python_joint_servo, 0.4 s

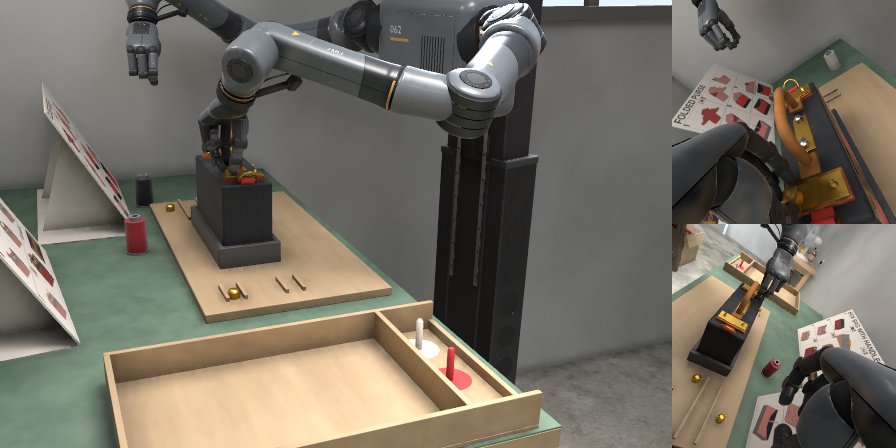R joints 31 71 -2 94 101 -91 -38, 561 -383 284, 0 0 -100, 50 87 0, 9, tips 17 29 107, 25 64 109, 6 44 75, -13 40 67. L joints 60 41 -43 90 93 -77 -38, 601 34 196, 1 0 -100, -1 100 0, 12, tips 16 -32 123, 25 -66 125, 6 -55 122, -14 -43 56. Torso joints 698. Base. Camera 1210 1171 519, -57 -76 -32, -80 59 1
right.servo_j([0.548, 1.234, -0.042, 1.641, 1.759, -1.580, -0.667])
right.gripper.move(0.009)
right.move_thumb(0.017, 0.029, 0.107)
right.move_index(0.025, 0.064, 0.109)
right.move_middle(0.006, 0.044, 0.075)
right.move_ring(-0.013, 0.040, 0.067)
left.servo_j([1.046, 0.709, -0.754, 1.565, 1.620, -1.340, -0.669])
left.gripper.move(0.012)
left.move_thumb(0.016, -0.032, 0.123)
left.move_index(0.025, -0.066, 0.125)
left.move_middle(0.006, -0.055, 0.122)
left.move_ring(-0.014, -0.043, 0.056)
torso.move(0.698)
base.move(0.000, 0.000, 0.000)

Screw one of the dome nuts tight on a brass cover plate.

right.servo_j([0.552, 1.232, -0.046, 1.633, 1.758, -1.582, -0.671])
right.move_thumb(0.017, 0.028, 0.108)
left.servo_j([0.955, 0.808, -0.840, 1.867, 1.112, -1.173, 0.251])
left.gripper.move(0.019)
left.move_thumb(0.017, -0.029, 0.123)
left.move_index(0.025, -0.069, 0.125)
left.move_middle(0.006, -0.060, 0.122)
left.move_ring(-0.013, -0.043, 0.056)
